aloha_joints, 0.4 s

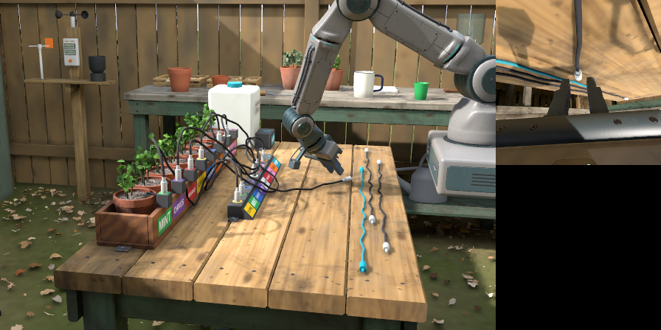R joints -17 54 -16 111 -25 51 -27, 422 -95 47, -43 -57 -70, 80 -60 -1, 23. Torso joints 601. Base. Camera 325 1576 487, 20 -95 -25, -98 -21 1
[-0.301, 0.949, -0.284, 1.940, -0.442, 0.882, -0.471, 0.21, 0.601, 0.000, 0.000, 0.000]

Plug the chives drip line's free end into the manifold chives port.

[-0.297, 0.955, -0.286, 1.946, -0.445, 0.864, -0.467, 0.21, 0.601, 0.000, 0.000, 0.000]
